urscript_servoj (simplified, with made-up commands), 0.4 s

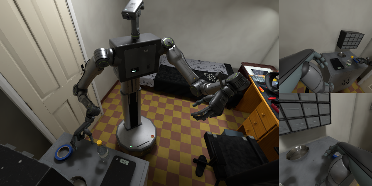R joints -27 34 131 -18 -79 123, 370 -563 90, 63 -7 -77, -8 -100 3, 90, tips 18 1 148, 28 108 150, 8 108 149, -11 49 78, -26 47 70. L joints 55 18 87 77 -104 17, 651 75 421, -48 -46 -74, -70 72 1, 61, tips 18 -16 148, 28 -95 149, 7 -95 149, -12 -48 79, -25 -46 71. Torso joints 929. Camera 933 -402 946, -68 33 -65, 44 90 0
right: servoj([-0.4687, 0.5901, 2.2803, -0.3089, -1.3785, 2.1426])
right: rq_move(54)
right: set_thumb([0.018, 0.001, 0.148])
right: set_index([0.028, 0.108, 0.150])
right: set_middle([0.008, 0.108, 0.149])
right: set_ring([-0.011, 0.049, 0.078])
right: set_little([-0.026, 0.047, 0.070])
left: servoj([0.9536, 0.3181, 1.5193, 1.3468, -1.8123, 0.3047])
left: rq_move(119)
left: set_thumb([0.018, -0.016, 0.148])
left: set_index([0.028, -0.095, 0.149])
left: set_middle([0.007, -0.095, 0.149])
left: set_ring([-0.012, -0.048, 0.079])
left: set_little([-0.025, -0.046, 0.071])
set_torso([0.929])

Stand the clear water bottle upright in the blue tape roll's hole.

right: servoj([-0.3541, 0.2085, 2.3736, -0.5169, -1.4601, 1.8319])
right: rq_move(53)
right: set_index([0.028, 0.109, 0.149])
right: set_middle([0.008, 0.109, 0.149])
right: set_ring([-0.011, 0.048, 0.079])
right: set_little([-0.025, 0.046, 0.071])
left: servoj([0.9538, 0.3169, 1.5204, 1.3453, -1.8129, 0.3060])
left: set_index([0.028, -0.094, 0.149])
left: set_middle([0.007, -0.096, 0.149])
